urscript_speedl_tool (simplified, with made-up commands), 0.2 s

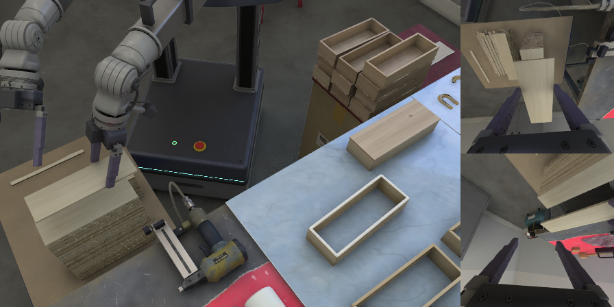R -428 715 533, -9 67 -74, 99 0 -13, 80. L -272 780 550, -29 94 -19, 56 1 -83, 69. Camera 1113, 0 80 61, 100 0 0

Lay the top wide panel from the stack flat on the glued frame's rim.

right: speedl(in_tool([0.011, 0.061, -0.008, -0.09, 0.00, -0.08]), a=5)
right: rq_move(0)
left: speedl(in_tool([0.143, 0.125, -0.052, -0.01, 0.00, -0.02]), a=5)
left: rq_move(68)
